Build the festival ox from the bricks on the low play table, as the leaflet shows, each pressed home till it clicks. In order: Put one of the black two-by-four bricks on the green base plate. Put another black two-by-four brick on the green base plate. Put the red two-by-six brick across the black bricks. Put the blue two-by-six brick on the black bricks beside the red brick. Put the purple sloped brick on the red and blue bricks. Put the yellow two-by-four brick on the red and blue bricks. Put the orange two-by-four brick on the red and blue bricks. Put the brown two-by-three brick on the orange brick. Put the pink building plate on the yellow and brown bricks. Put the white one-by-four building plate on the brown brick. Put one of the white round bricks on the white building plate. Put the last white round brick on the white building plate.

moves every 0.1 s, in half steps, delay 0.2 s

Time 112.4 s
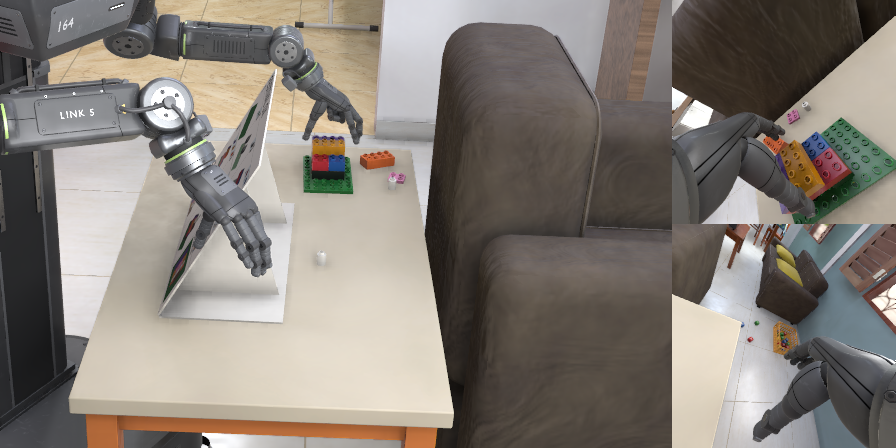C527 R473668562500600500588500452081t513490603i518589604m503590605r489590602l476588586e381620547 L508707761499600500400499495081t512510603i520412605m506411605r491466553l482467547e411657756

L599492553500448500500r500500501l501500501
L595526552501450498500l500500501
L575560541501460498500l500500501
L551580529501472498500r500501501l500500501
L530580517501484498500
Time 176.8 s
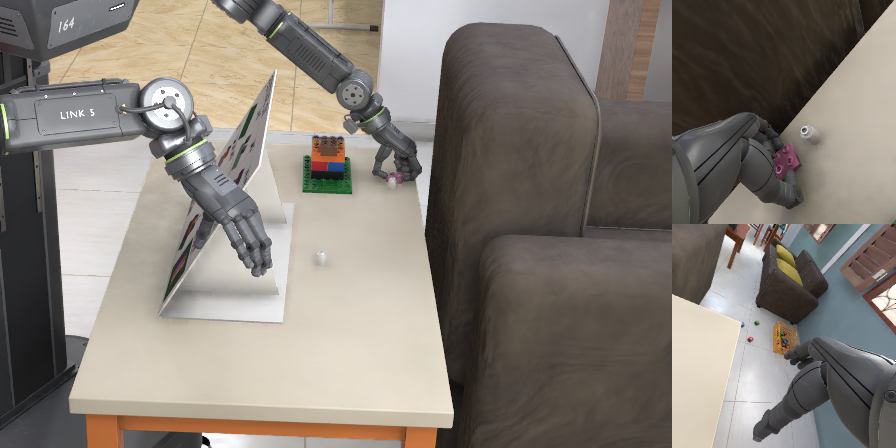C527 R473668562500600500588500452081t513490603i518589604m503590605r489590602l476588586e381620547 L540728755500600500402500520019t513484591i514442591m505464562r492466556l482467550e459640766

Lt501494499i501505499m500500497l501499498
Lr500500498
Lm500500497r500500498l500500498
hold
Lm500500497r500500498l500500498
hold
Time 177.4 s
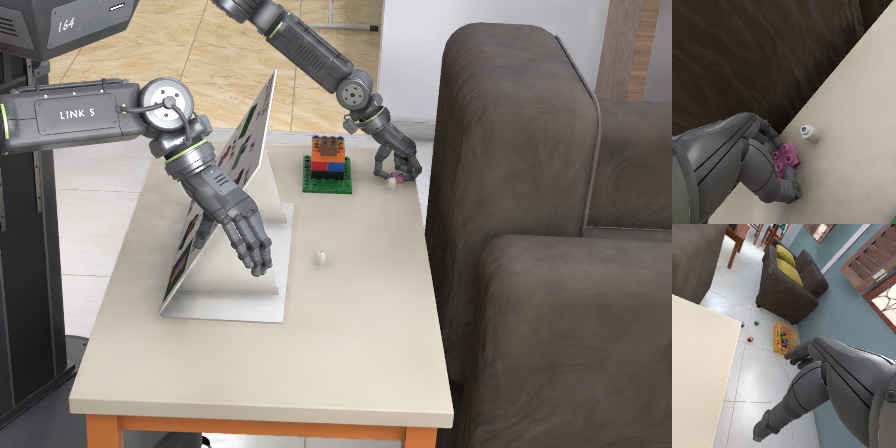C527 R473668562500600500588500452081t513490603i518589604m503590605r489590602l476588586e381620547 L540728755500600500402500520016t514481591i514442591m505463557r492466551l482467546e459640766

L499498502m500500498r500500498l500499498
L499492502
L497484500m500499498r500499498
L497478500
L493472499498498499500
L489466501
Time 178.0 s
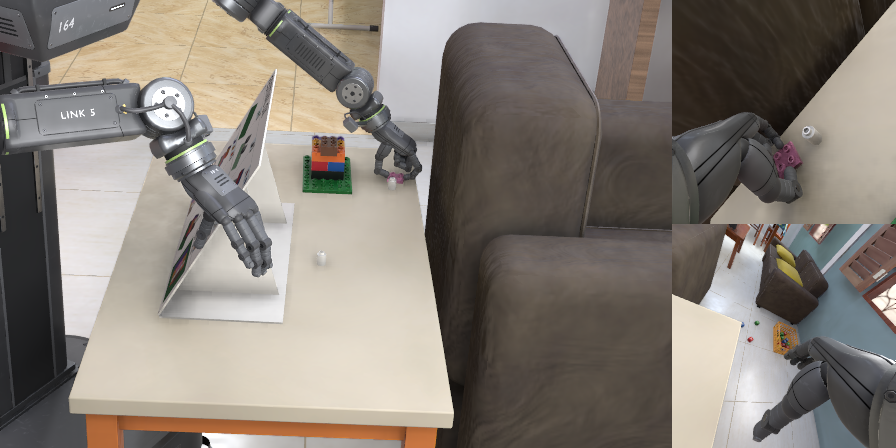C527 R474668562500600500588500452081t513490603i518589604m503590605r489590602l476588586e381620547 L540727755500600500402500520016t514481591i514442592m505463553r492466548l482466544e458639767

L477456502500496500500
L463444504500494500500
L441432506500490500500
L418420508500486500500
L397414511500484500500e384460552
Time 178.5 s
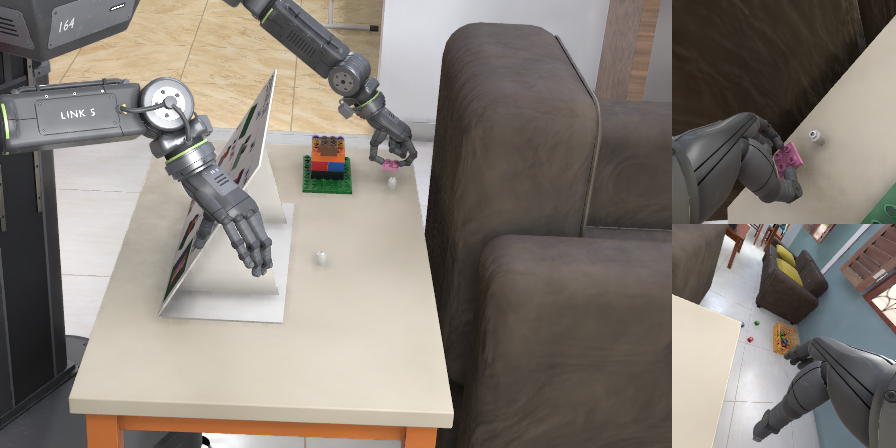C527 R474668562500600500588500453081t513490603i518589604m503590605r489590602l476588586e381620547 L536719756500600500401500517017t514481591i514442592m505462553r492465548l482466544e455634772

L384414516500480500500e359472539
L380426520500480500500e345498518
L387446524501480498500e347520494
L408474520501484498500e374532480
L435502513e417532475
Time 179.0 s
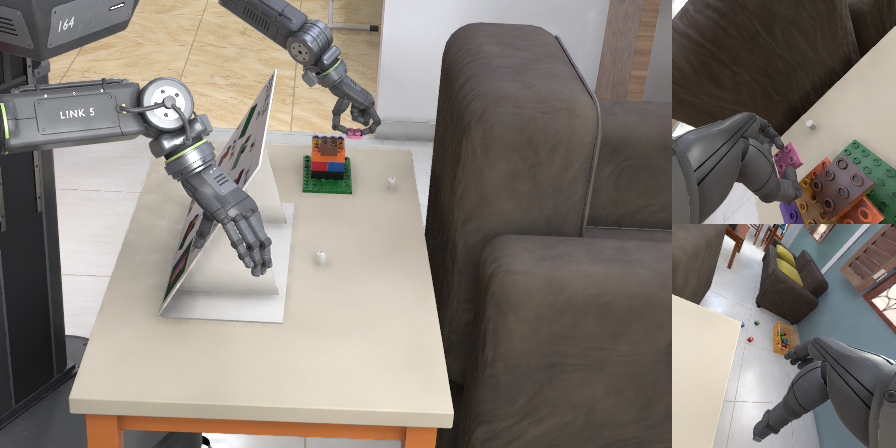C527 R473668562500600500588500452081t513490603i518589604m503590605r489590602l476588586e381620547 L516704758500600499400500505017t514481591i514442592m505462553r492465548l482466544e432628782

L461516507502494501500
hold
hold
hold
hold
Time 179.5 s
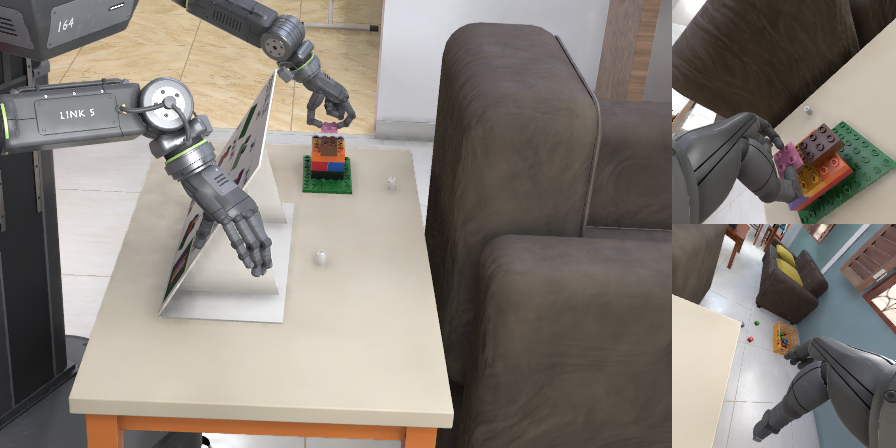C527 R473668562500600500588500452081t513490603i518589604m503590605r489590602l476588586e381620547 L506704760500600500400500499017t514481591i514442592m505462553r492465548l482466544e415633778

L497500500
hold
hold
hold
L499500502
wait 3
L499504502500502500500
L500510503500504500500
L502518501
L502524501498504499500
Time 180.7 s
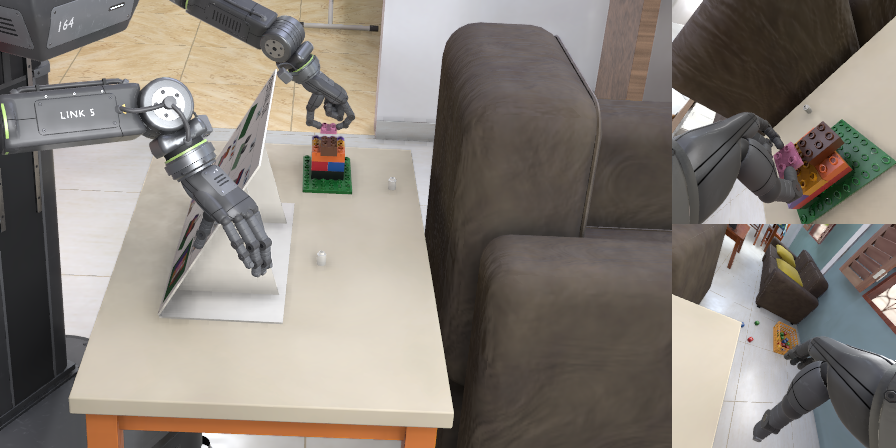C527 R473668562500600500588500452081t513490603i518589604m503590605r489590602l476588586e381620547 L506705760500600501400500499017t514481591i514442592m505462553r492465548l482466544e415633778

L500524500
L497522497
L500518497
L498512499
L498508499
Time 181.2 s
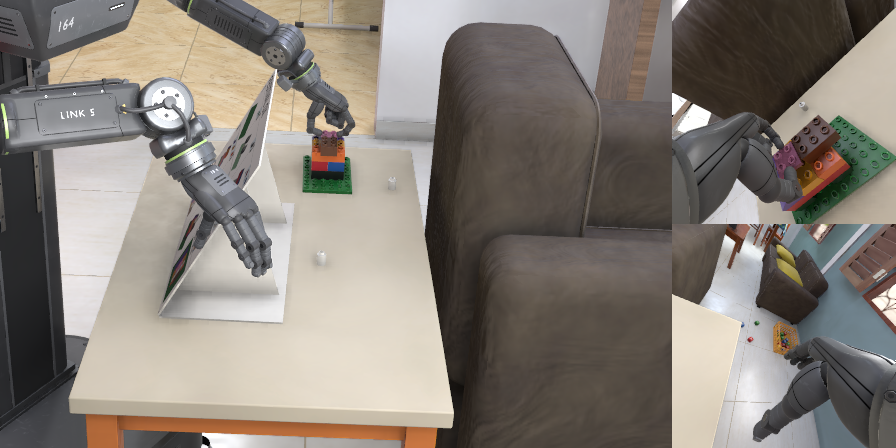C527 R473668562500600500588500452081t513490603i518589604m503590605r489590602l476588586e381620547 L506709760500600500400500502017t514481591i514442592m505462553r492465548l482466544e417634778

hold
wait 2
L497500500
L497496500
hold
L498496499
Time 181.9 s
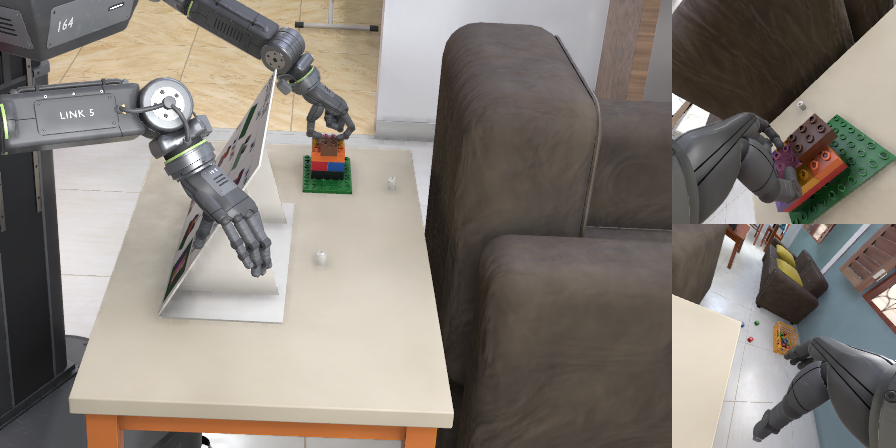C527 R473668562500600500588500452081t513490603i518589604m503590605r489590602l476588586e381620547 L506710760501600500400501502017t514481591i514441592m505462553r492465548l482466544e417635777

L498500499
L498504499
hold
L497504500
hold
